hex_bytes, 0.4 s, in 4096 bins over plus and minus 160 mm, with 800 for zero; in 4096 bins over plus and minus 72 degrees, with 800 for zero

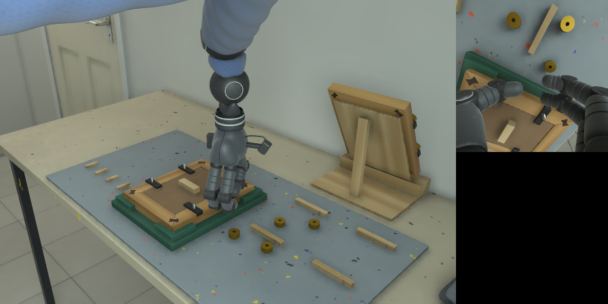R -2 539 854, 0 100 1, -37 1 -93, 27, tips 0 -25 159, 15 24 160, -15 24 160. Base. Camera 614, -1 44 90, 100 1 0

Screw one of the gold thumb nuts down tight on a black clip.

8E598A9CD806810675D36800800800800800800800800800800800801
